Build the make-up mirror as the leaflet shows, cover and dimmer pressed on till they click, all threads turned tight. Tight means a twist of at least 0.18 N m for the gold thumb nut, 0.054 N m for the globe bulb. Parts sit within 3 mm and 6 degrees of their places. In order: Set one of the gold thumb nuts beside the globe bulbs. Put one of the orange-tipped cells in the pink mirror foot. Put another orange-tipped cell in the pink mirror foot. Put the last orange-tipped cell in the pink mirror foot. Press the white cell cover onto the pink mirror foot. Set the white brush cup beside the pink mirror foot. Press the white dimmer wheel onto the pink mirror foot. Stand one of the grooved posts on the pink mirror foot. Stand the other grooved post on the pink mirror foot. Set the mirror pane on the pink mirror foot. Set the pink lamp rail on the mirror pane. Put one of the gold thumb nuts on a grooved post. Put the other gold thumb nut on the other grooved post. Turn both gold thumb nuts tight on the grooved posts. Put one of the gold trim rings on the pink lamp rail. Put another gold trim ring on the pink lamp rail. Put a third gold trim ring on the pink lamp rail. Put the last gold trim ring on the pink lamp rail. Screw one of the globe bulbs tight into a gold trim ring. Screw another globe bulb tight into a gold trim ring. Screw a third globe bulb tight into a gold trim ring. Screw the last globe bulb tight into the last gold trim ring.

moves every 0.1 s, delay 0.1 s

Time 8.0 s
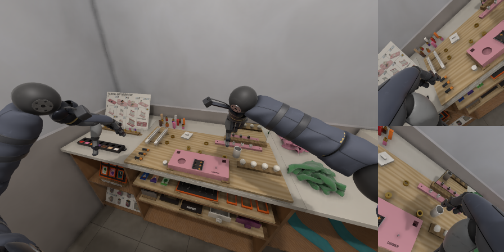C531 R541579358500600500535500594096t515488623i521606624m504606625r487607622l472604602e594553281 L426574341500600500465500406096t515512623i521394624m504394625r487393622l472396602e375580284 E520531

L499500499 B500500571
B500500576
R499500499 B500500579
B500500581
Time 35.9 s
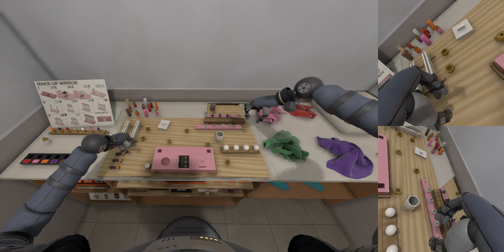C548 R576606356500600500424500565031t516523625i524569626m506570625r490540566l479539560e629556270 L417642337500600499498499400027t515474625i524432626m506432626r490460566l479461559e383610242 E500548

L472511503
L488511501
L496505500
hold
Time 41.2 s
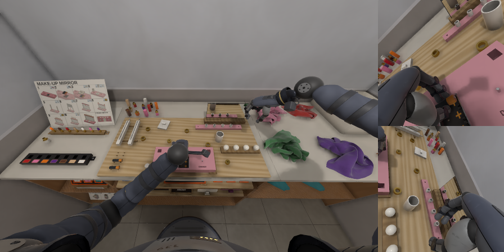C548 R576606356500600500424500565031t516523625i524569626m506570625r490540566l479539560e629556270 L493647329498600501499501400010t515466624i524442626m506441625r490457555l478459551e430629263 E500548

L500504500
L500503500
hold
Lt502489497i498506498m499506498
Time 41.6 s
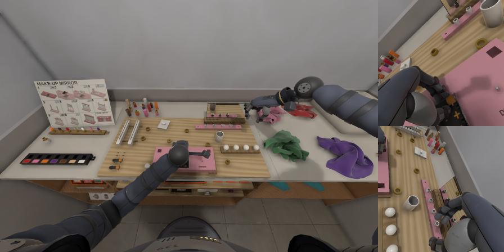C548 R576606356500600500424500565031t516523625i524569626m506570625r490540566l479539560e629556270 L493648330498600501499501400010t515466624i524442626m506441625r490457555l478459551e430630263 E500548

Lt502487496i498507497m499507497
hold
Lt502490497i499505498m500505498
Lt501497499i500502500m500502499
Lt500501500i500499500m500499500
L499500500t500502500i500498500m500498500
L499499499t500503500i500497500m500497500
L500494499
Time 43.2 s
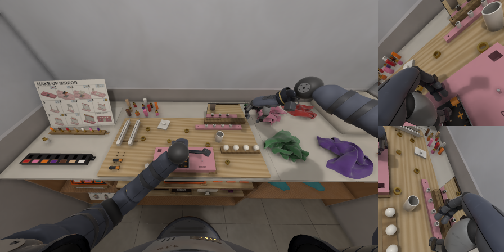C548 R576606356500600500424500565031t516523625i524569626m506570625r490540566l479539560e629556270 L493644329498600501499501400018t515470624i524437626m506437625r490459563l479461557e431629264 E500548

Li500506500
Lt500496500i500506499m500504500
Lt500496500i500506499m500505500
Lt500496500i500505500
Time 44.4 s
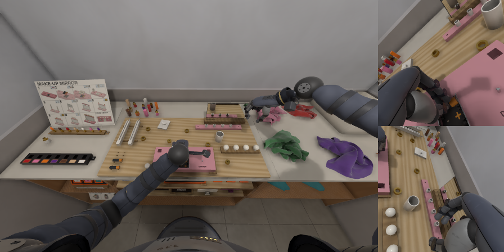C548 R576606356500600500424500565031t516523625i524569626m506570625r490540566l479539560e629556271 L493647330498600501499501400000t515459624i524449625m506447625r490459566l478461559e431630264 E500548

hold
L499510499
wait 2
L499505499t501496498i499501499m500502498
L499500499t501503500i501494501m500495500l500500501
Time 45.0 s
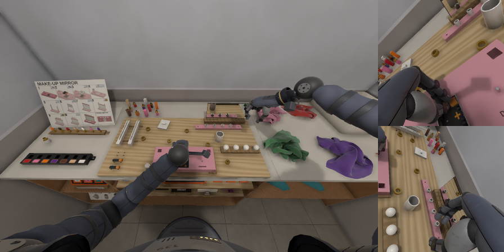C548 R576606356500600500424500565031t516523625i524569626m506570625r490540566l479539560e629556271 L493647330498600502499502400000t515460624i524450625m507447625r490460564l479461558e431630264 E500548

L499492500t500512501i501486501m500488500r500500501
L495485500t500515501i502484500m500486501r500500502l500500502
L477485499i499489499e482495501
L457491499e464494493
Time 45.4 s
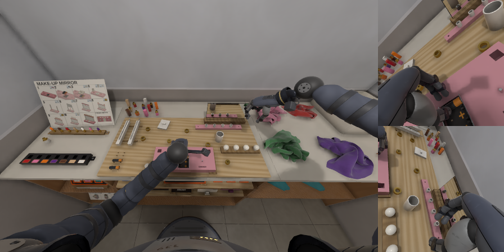C548 R576606356500600500424500565031t516523625i524569626m506570625r490540566l479539560e628556270 L491643329498600501499501400021t515471624i525435625m507435625r491460566l479461559e431629264 E500548

L445496499e455493485
L441499499499500499500e452491480
L440500499e451487477
L440500499e451483475
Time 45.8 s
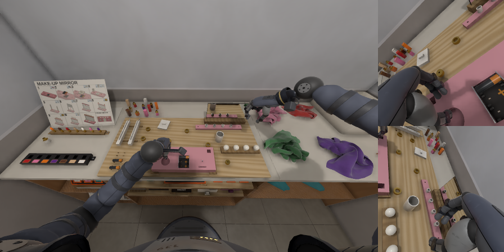C548 R576606356500600500424500565031t516523625i524569626m506570625r490540566l479539560e629556270 L468642329499600500499500400027t515474624i523432625m507432626r490460566l479461560e413626259 E500548

L440500499e452479474
L440500499
L439500499
L439500499
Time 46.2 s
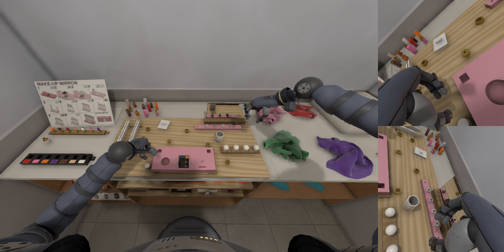C548 R576606356500600500424500565031t516523625i524569626m506570625r490540566l479539560e629556270 L442642329499600500499500400027t515474624i523432625m507432626r490460566l479461560e393618248 E500548

L440500499500499499500
L441500499
L443501499
L448503499
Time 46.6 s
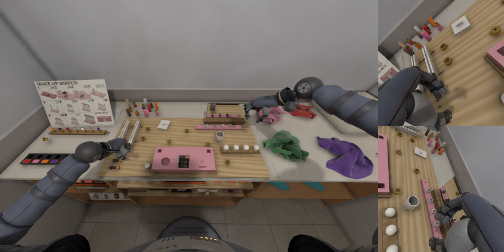C548 R576606356500600500424500565031t516523625i524569626m506570625r490540566l479539560e629556270 L416642329500600500500500400027t515474624i523432625m507432626r490460566l479461560e377604236 E500548

L464508499
L481511499
L493508500
hold
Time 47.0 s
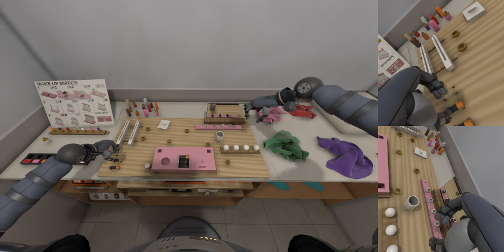C548 R576606356500600500424500565031t516523625i524569626m506570625r490540566l479539560e629556270 L403645328500600500500500400027t515474624i523432625m507432626r490460566l479461560e371595230 E500548

hold
hold
L500508500
L500516500
L500522500
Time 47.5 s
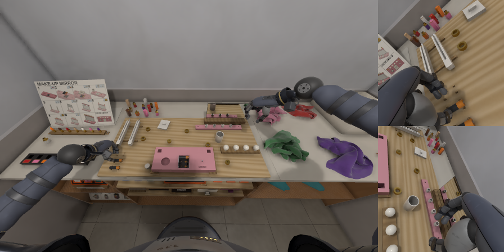C548 R576606356500600500424500565031t516523625i524569626m506570625r490540566l479539560e629556270 L403647329500600500500500400027t515474624i523432625m507432626r490460566l479461560e372596230 E500548

L499523500
L500519500
L500513500
hold
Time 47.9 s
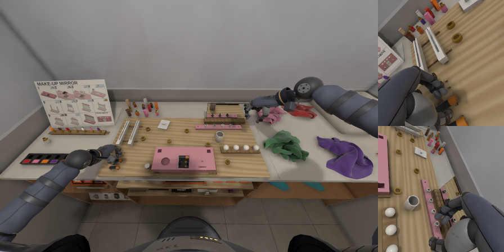C548 R576606356500600500424500565031t516523625i524569626m506570625r490540566l479539560e629556270 L403656329500600500500500400027t515474624i523432625m507432626r490460566l479461560e374600229 E500548

L500502500
hold
hold
Lt500495500i500503501m500505500
hold
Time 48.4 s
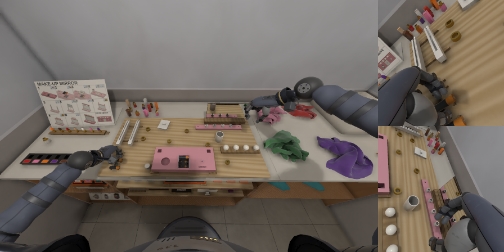C548 R576606356500600500424500565031t516523625i524569626m506570625r490540566l479539560e629556270 L403657329500600500500500400026t515474624i523433625m507434625r490460566l479461560e375601229 E500548

Lt500494500i500504500m500506500
Lt500495500i500507500m500506500
Lt500496500m500506500
Lt500495500i500506500m500506500
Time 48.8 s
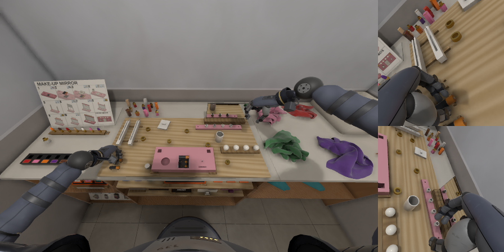C548 R576606356500600500424500565031t516523625i524569626m506570625r490540566l479539560e629556270 L403657329500600500500500400013t515468625i524439626m507441626r490460566l479461560e375601229 E500548

Lt500500499i500507499m500501499
Lt500498499i500504499m500502499
Lt500492498m499505498r500500499l500500499
Lt501486496i499505498m499507497r500500497l500500497
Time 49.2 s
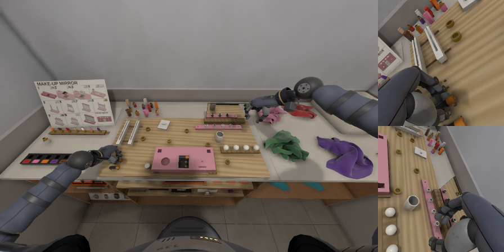C548 R576607356500600500424500565031t516523625i524569626m506570625r490540566l479539560e629556270 L403657329500600500500500400011t515468624i524442626m507442626r490460566l479461560e375601229 E500548

Lt502483495i499507497m499508496l501500497
Lr500500497
L501497499r499500497l501499497
L502488499
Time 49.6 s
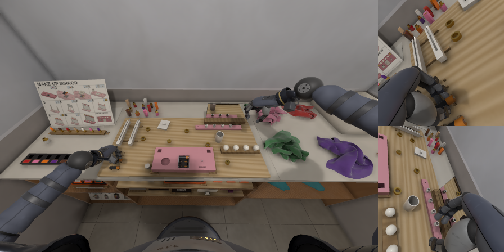C548 R576606356500600500424500565031t516523625i524569626m506570625r490540566l479539560e629556270 L403657329500600500500500400009t515466624i524442625m506442625r490460562l479461556e375601229 E500548

L515481499r500500497l500500498
L535479498t501485495i498507498r500499497l500500498
L551480497
L558481497r500499497l500499498
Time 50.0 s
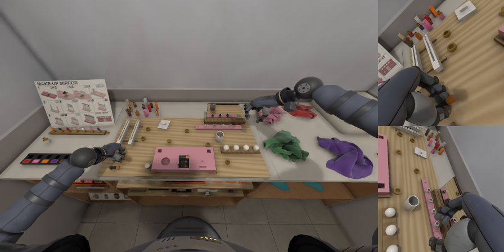C548 R576606356500600500424500565031t516523625i524569626m506570625r490540566l479539560e629556270 L413650328500600500500500400009t515467624i524442625m506443625r490459559l479460553e376602231 E500548

L560484497
L561487497
L562490496r499499499l500499499
L562492496500501499500
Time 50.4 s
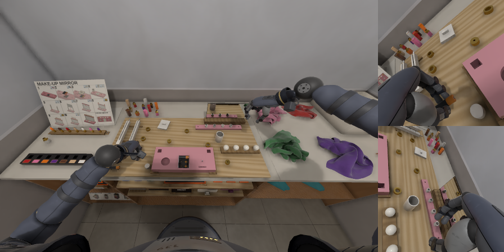C548 R576606356500600500424500565031t516523625i524569626m506570625r490540566l479539560e629556270 L438643326499600500500500400009t515467624i523442626m506443625r490459557l479459552e387614240 E500548

L562495497
L562497497
L561499496
L559500496
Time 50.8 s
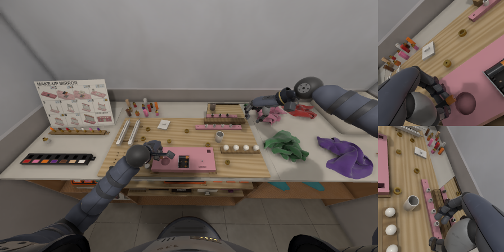C548 R576606356500600500424500565031t516523625i524569626m506570625r490540566l479539560e629556270 L465641325500600500499500400009t515467624i523442626m506443625r490458556l478459551e406625251 E500548

L555502496e543510518
L550504497
L539506498
L526509498
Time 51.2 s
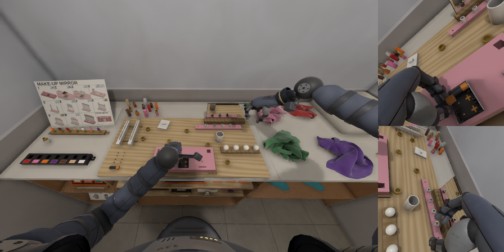C548 R576606356500600500424500565031t516523625i524569626m506570625r490540566l479539560e628556270 L488643323500600500499500400009t515467624i523442626m506443625r490458556l478459551e425630259 E500548

L514508499
L505504499
hold
L500500500
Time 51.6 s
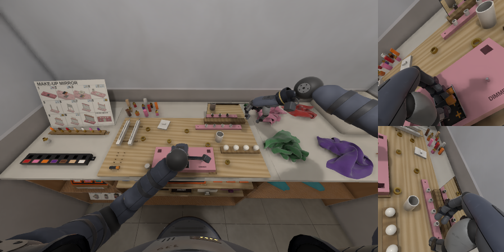C548 R576606356500600500424500565031t516523625i524569626m506570625r490540566l479539560e629556270 L493645323500600500499500400009t515467624i523442626m506443625r490458556l478459551e431631259 E500548

hold
L500503501500501501500
L499507502500501502500
L499508502500500502500
L499506501
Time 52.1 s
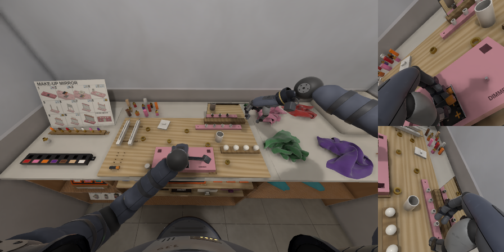C548 R576606356500600500424500565031t516523625i524569626m506570625r490540566l479539560e629556270 L493647323499600500498500400009t515467624i523442626m506443625r490458556l478459551e430631259 E500548

L500504500
L500503499
L500504499
hold
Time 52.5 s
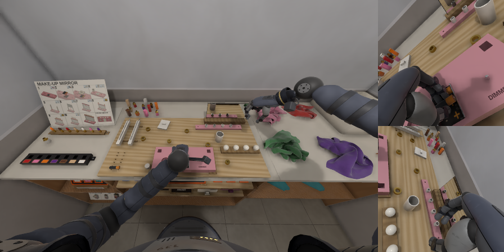C548 R576606356500600500424500565031t516523625i524569626m506570625r490540566l479539560e629556270 L493648324498600500498500400009t515467624i523442625m506443625r490458556l478459551e430631259 E500548

L499503500
hold
Lt500484495m500507498r500499499
Lt500492498i500503499m500503499r500499500
Lt501500500i500499500m499500500r500501500
L500502500t500501500i500498500m500498500r500501500
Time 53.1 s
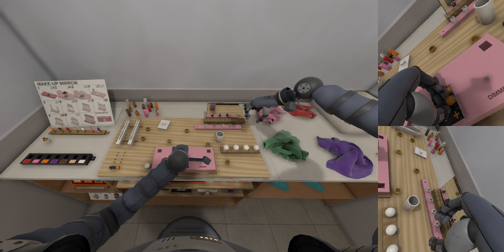C548 R576606356500600500424500565031t516523625i524569626m506570625r490540566l479539560e629556270 L493648324498600501498501400010t515468625i524443625m506443625r490457556l478459551e430631259 E500548

L500501500t500502500i500497500m500497500
L499498500t500503499i500496500m500496500
L499494500
L500491501t500501500i500497501m500497501
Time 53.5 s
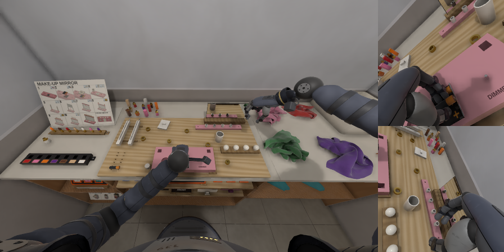C548 R576606356500600500424500565031t516523625i524569626m506570625r490540566l479539560e629556270 L493648323498600500498500400014t515470624i523441625m506441625r490458556l478459551e430631259 E500548

L500491500t500499500i500497500m500498500r500501502l500501501
L500494500i500498500m500498500r500501506l500501503
L500497500t500499500l501503504
Ll501501505
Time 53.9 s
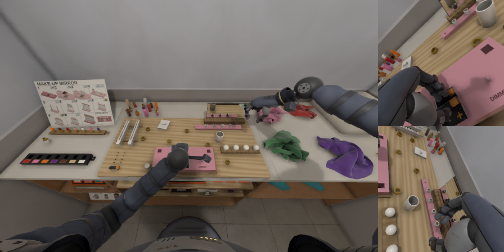C548 R576606356500600500424500565031t516523625i524569626m506570625r490540566l479539560e629556270 L493645324498600500498500400018t515471624i523437625m506438625r490459559l478460552e431631260 E500548

Lr500500502
Lr500500502l500499503
Lt500495500i500505500m500504500r500500504l500500503
hold
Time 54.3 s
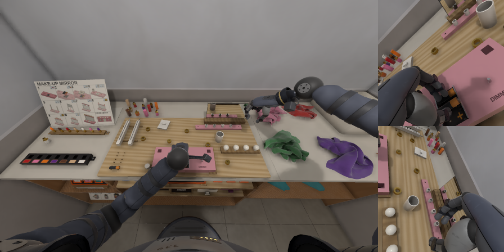C548 R576606356500600500424500565031t516523625i524569626m506570625r490540566l479539560e629556270 L493645324498600500498500400019t515470624i523437625m506437625r490459563l478461557e431631260 E500548

Li500505500m500504500
L500500500500501500500t500496500i500505500m500505500
L500501500t500496500i500505500
L500503500500500500500t500496500i500506500m500505500
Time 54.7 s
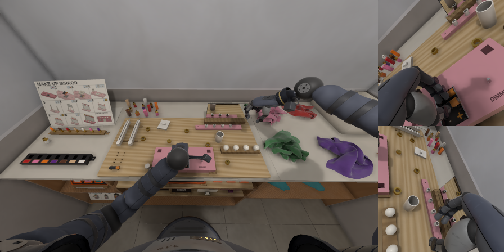C548 R576606356500600500424500565031t516523625i524569626m506570625r490540566l479539560e629556270 L493645324498600500498500400008t515465624i523443626m506442625r490459566l478461560e431631260 E500548

L500505499t500496500i500505500m500505500
L500507499t500496500m500504500
L499508500t500496500m500501500
L499510500t501493498i499505498m500504498r500500499
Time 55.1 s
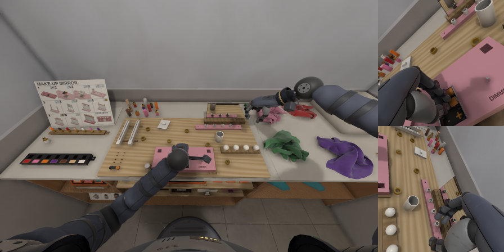C548 R576606356500600500424500565031t516523625i524569626m506570625r490540566l479539560e629556270 L493646324498600500498500400000t515461624i524448626m506447626r490459566l478461560e431631259 E500548

L499511500r500500498l501500499
L499512500m500504498l501500498
L500511499
hold
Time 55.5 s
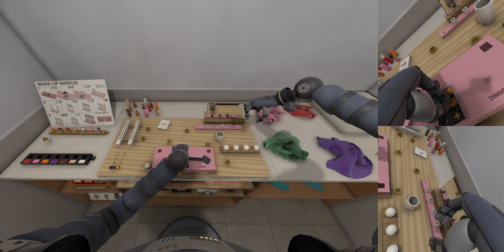C548 R576606356500600500424500565031t516523625i524569626m506570625r490540566l479539560e629556271 L493648324499600501498501400000t515460624i524450625m506447626r490459565l479461558e430631259 E500548

hold
L499505499t501494498i499503499r500500499
L499500499t501499499i500498500m500499499r500500499e499499503
L499492499t501508500i501490501m500492500r500500501l500500501e500498506
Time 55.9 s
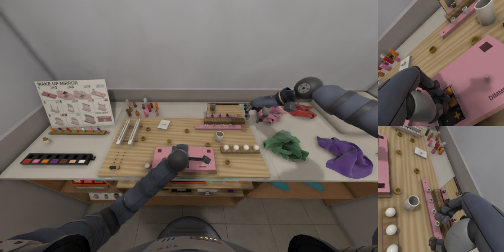C548 R576606356500600500424500565031t516523625i524569626m506570625r490540566l479539560e629556270 L493648324498600500498500400000t515459624i524449625m506447626r490460564l479461558e430631259 E500548

L495486499t500514501i501484501m500486500r500500502l500500502
L477486499t500513501i500486500
L457491498m500493500r500500501
L444496497
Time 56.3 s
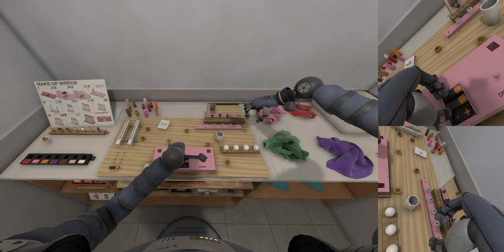C548 R575606356500600500424500565031t516523625i524569626m506570625r490540566l479539560e628556270 L486643323498600500498500400023t515472625i524434626m506434625r490460566l479461560e427630260 E500548

L440498497e448488479
L440500496e446484476
L440500496500500499500e447480473
L440500497e449475471
